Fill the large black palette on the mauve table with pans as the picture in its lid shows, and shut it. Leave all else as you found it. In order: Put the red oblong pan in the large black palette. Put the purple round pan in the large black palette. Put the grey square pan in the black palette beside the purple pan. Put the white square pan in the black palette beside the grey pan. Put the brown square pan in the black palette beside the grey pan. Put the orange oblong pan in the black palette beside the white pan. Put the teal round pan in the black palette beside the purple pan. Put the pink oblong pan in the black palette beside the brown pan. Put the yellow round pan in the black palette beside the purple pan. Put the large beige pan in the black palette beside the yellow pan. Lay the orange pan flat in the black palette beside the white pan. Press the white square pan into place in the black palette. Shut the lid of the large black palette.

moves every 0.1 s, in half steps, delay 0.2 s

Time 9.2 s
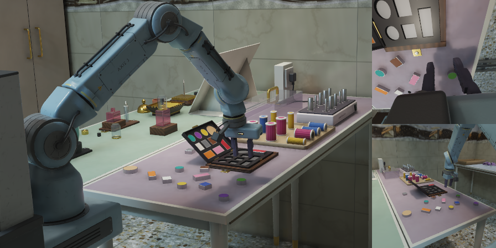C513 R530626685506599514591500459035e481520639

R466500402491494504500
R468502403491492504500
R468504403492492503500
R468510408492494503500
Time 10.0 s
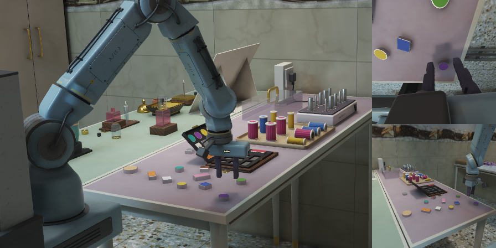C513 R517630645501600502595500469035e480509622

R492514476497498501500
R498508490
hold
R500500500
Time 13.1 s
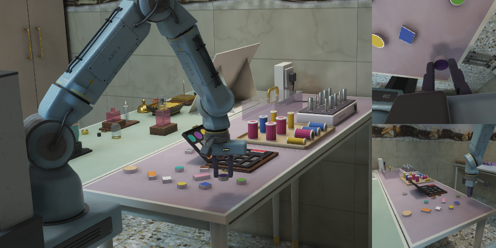C513 R517626656500600500600500497027e479509625

R513500607500466500500
R514502606500466500500
R512500606502464501500
R513500607503464499500
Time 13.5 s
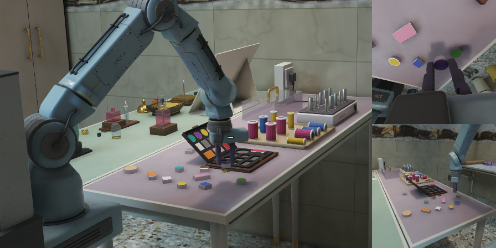C513 R519626677500600499598500520027e480516635

R513502607501466498500
R512504606500466500500
R512510600500466500500
R512516593500466500500
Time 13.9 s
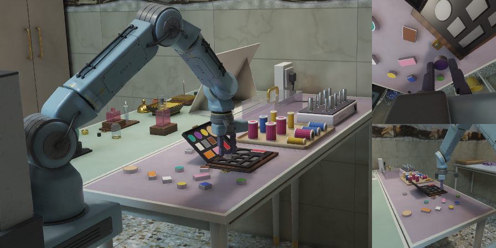C513 R522626700500600500589500545027e483528646

R508520578500468500500
R507520562501472498500
R507518539503482499500
R504514524502490501500
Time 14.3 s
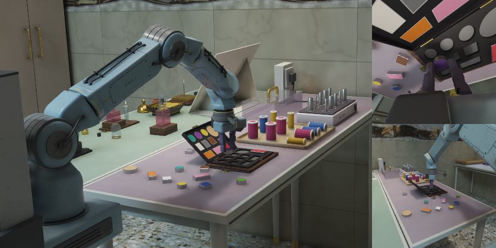C513 R524630717500600500576500565027e484542657

R502506510
hold
hold
hold
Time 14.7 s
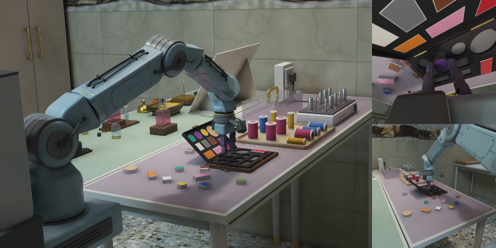C513 R524632721500600500573500569027e485546659

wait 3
R500508500
R499514502
R499516502
R498512499
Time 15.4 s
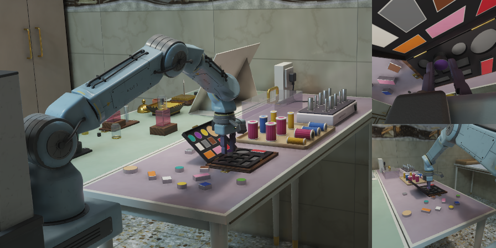C513 R524634721500600500573500569027e485547659

R498512499
R500510500
hold
hold
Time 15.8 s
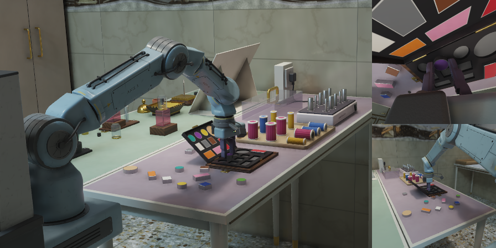C513 R524636721500600500573500569027e485548659

R500502500500500500510
R500502500500500500505
hold
hold
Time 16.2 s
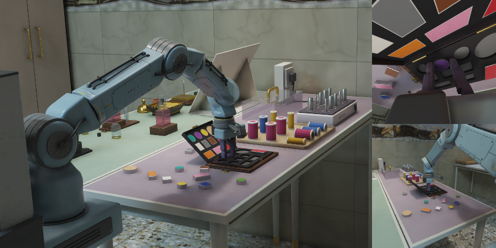C513 R524636721500600500573500569037e485548659

R500496500
R500482500
R500464500
R496438504498498499500
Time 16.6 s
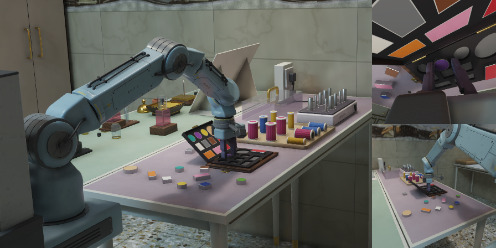C513 R524635721500600500573500569032e485547659

R487420512496494498500
R471412526494490495500
R457418541493486492500
R440436557493484492500
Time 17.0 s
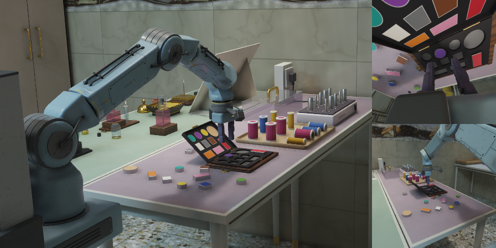C513 R520617725503600497569500572032e480540659

R428456567491482491500
R424480572491482491500
R423494573492482489500
R431504566494482490500
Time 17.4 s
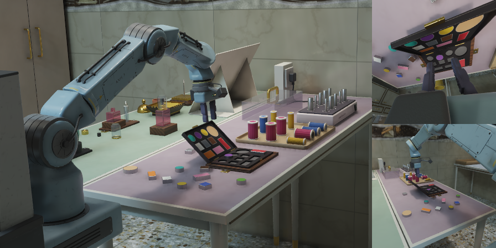C513 R505608739510599492559500581032e468540669

R436512560494484490500
R450528546496486491500
R462546535496488494500
R479558521497492496500
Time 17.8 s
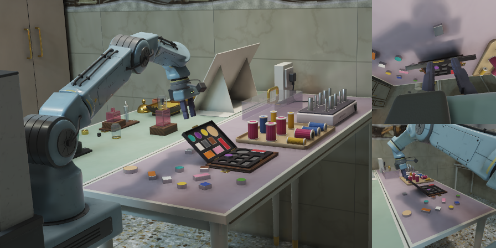C513 R493611750518598490550500587032e457548679

R489568513
R496568504
R500562500
R500548500
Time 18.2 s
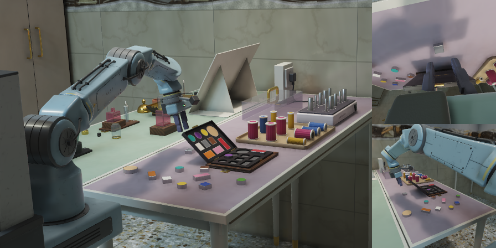C513 R490625753520597489547500588032e455557683

R502532501
R500516500
hold
hold
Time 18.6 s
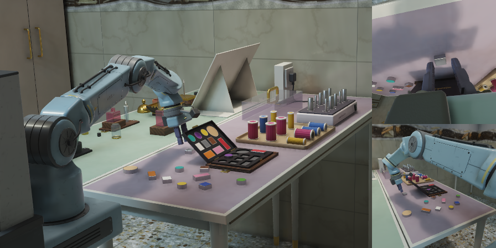C513 R490633753520598489547500588032e456561684

hold
hold
R502500496
R505504494499500497500
R512512490
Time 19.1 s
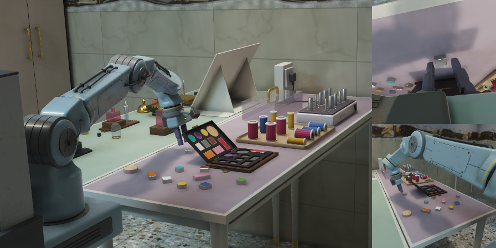C513 R490633753520597490547500588032e456560683

R516518490
R519518489
R516518490
R513514493
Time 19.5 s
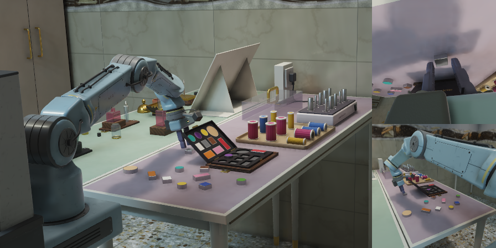C513 R493636751521597489547500588032e458561683

R509508496
hold
hold
R500500500500500500491
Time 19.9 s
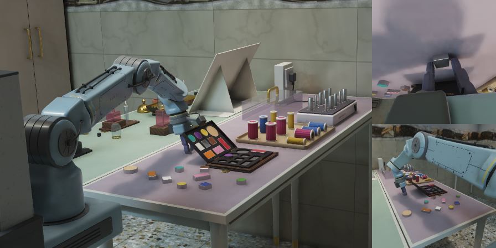C513 R495638750521597489547500588032e459561682

hold
hold
R500500500500500500493
R500498500
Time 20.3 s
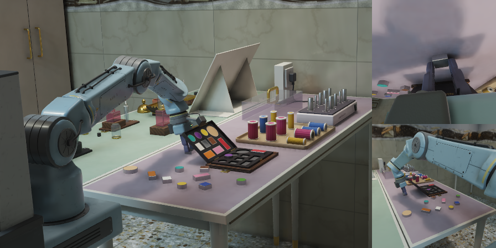C513 R495638750521597489547500588027e459561682

R500488500
R500472500
R500448500
R500430500
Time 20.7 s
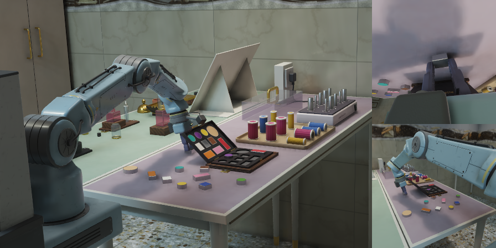C513 R495635750521597489547500588026e459559682

R500416500
R501410498
R504410496
R511416492499502502500
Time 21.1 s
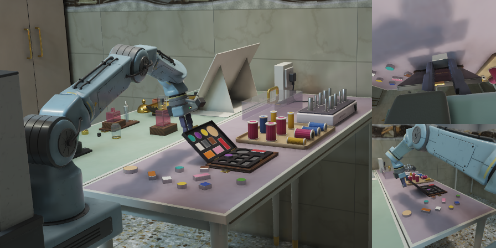C513 R495618750521597489547500588026e457551680

R523432480
R538448465500502500500
R551470452500504500500
R561488445
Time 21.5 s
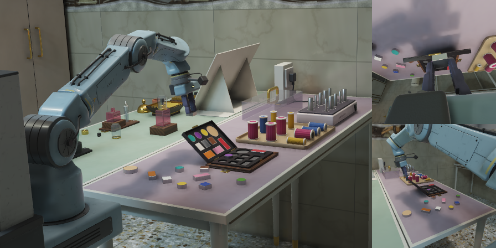C513 R500602745520597489548500588026e459543676

R567500442500502500500
R565502441500502500500
R565512441500504500500
R565526441
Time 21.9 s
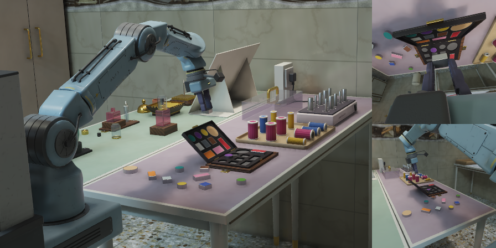C513 R514601733520597489550500587026e466536668

R564546443500502500500
R557562448500502500500
R548576457500502500500
R538580465500502500500
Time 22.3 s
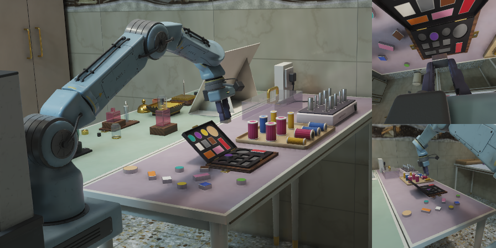C513 R527610721519597488551500586026e475536662

R525578477501502498500
R515570487
R506552496
R503534499500500500500
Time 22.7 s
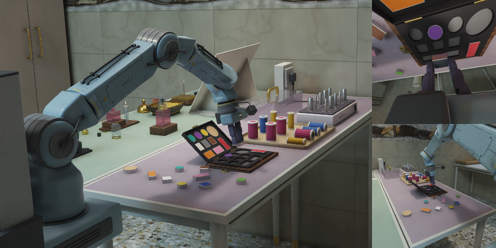C513 R534628715520597488553500585026e480543661

R500516500
R500504500
hold
hold
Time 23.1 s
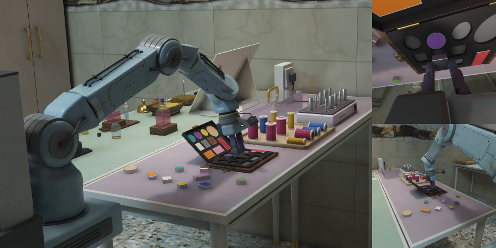C513 R534632715520597488553500585026e481546662

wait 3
R500508500
R498514499498500499500
R498516499
R499514502
R500512500
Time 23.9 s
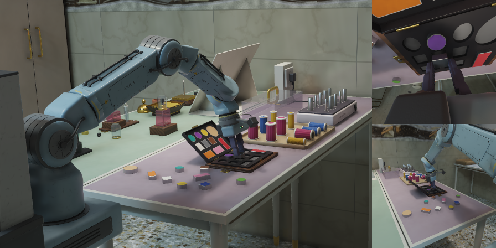C513 R534634715520597488553500585026e481547662

R500508500
R500504500
hold
hold
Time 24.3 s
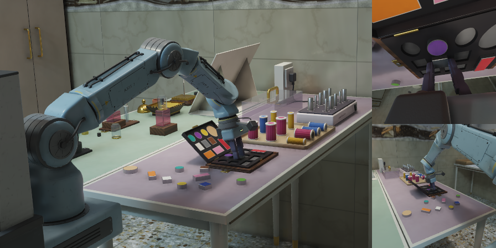C513 R534635715520597488553500585026e481548663

R500504500500500500510
R500504500500500500504
hold
R500498500
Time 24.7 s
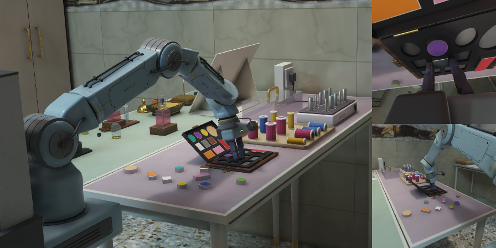C513 R534636715520597488553500585032e481548663

R498492499
R496482498500502500500
R487470491501508503500
R472460484503518504500
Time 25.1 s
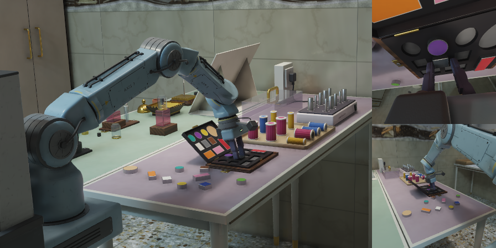C513 R533633715520597487554500584030e481547662

R453460472504528504500
R433472460505532507500e481428466
R420486449505532507500
R413494445507534508500
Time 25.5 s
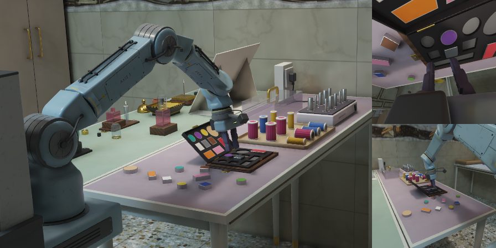C513 R521626708513598488570500572030e477534658

R412500447508534506504
R413502445506534505500
R411502446506534505500
R412502447508532506500
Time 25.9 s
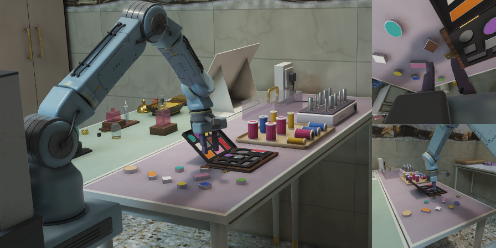C513 R504626697507599490584500554034e471520651

R416506449509532504500
R420514451507534504500
R428522457507532504500
R444524465508528502500
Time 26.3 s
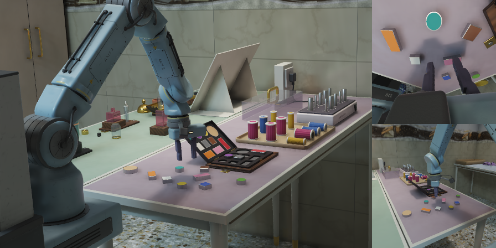C513 R484628685501600496596500528034e463510646

R457522474506522501500
R472516484504514502500
R486510493
hold
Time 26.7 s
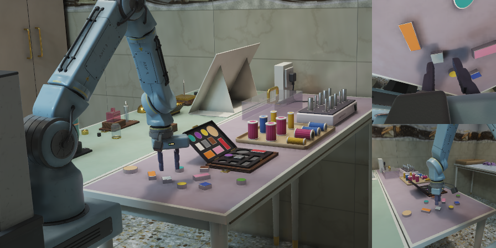C513 R476633680500600500599500514034e460508646

hold
hold
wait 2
R501510498
R501520498500502500500
